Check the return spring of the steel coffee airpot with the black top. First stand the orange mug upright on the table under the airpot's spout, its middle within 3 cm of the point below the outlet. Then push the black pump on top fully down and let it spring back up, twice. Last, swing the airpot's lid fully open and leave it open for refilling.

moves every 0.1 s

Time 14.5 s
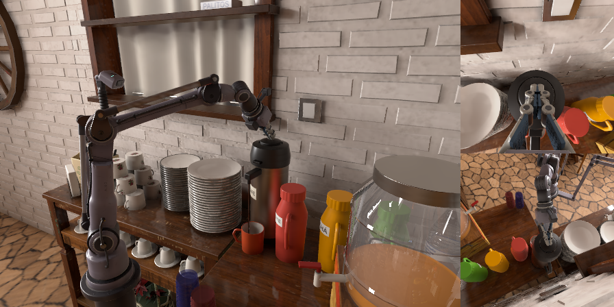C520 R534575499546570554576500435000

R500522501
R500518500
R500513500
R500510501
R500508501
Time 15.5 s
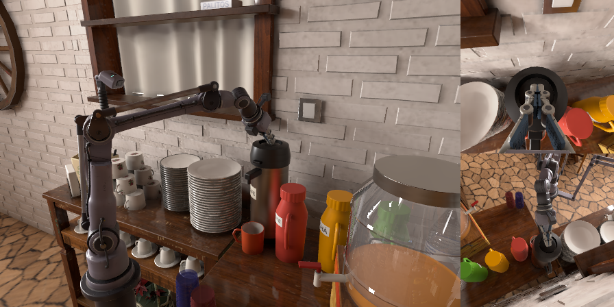C520 R534577499546570554576500435000

R499477500
R499483500
hold
R500505500
R501514500
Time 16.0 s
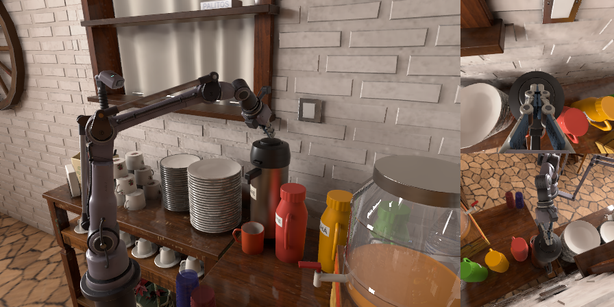C520 R534574499546571554576500436000

R501519500
R500521500
R500518500
R501513500
R501510500
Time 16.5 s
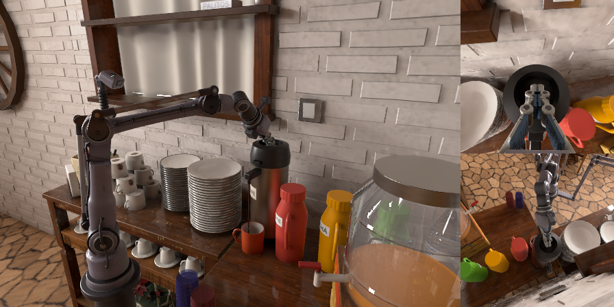C520 R533581499546570555576500436000

R501509500
hold
hold
R500496500
R500484500
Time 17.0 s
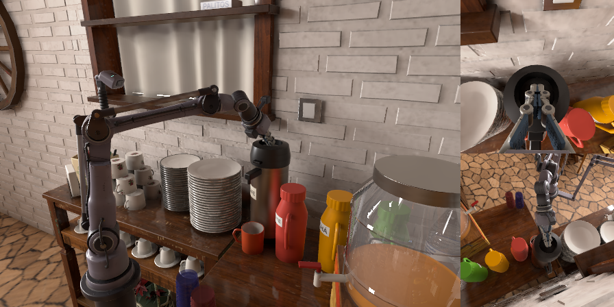C520 R533579499546570555576500435000

R499474498
R495471494500500499510
R486481482504500497500
R476495470507500495533
R472508464508500494500
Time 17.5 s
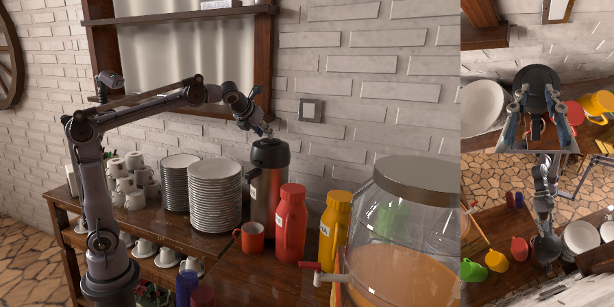C520 R526571490549564559577500436033

R473518465507500494511
R478529472505500496500
R484537479502500498504
R489534486
R494525492
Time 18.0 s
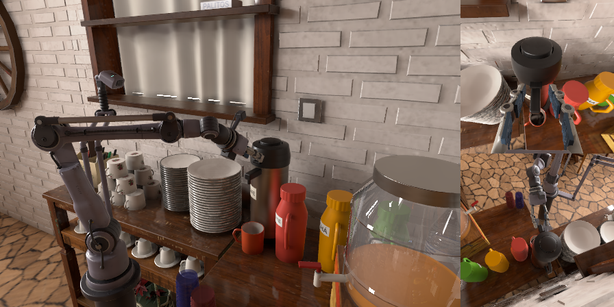C520 R516587478553557563577500436044

R498513497
R499504499
hold
R500500500500500500500
hold
